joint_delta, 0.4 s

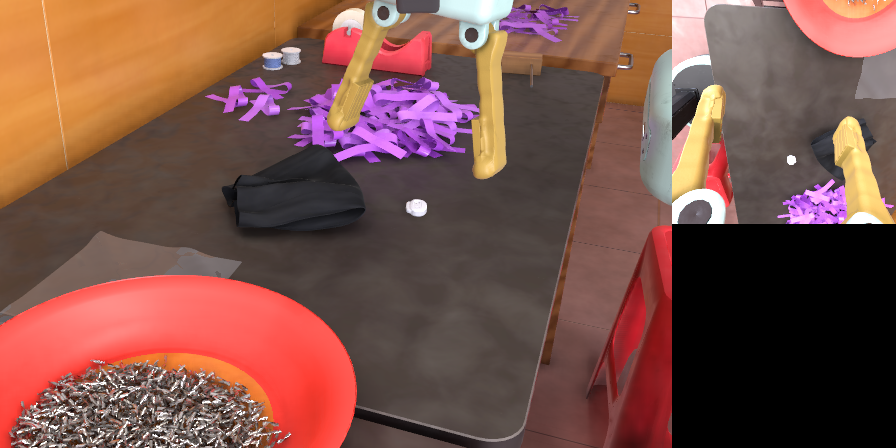R joints -48 32 82 -2 60 150, 307 263 827, 9 6 -99, 98 -21 7, 100. Torso joints 577. Camera 182 767 1026, 30 -83 -47, -94 -35 2

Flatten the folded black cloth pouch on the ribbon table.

done
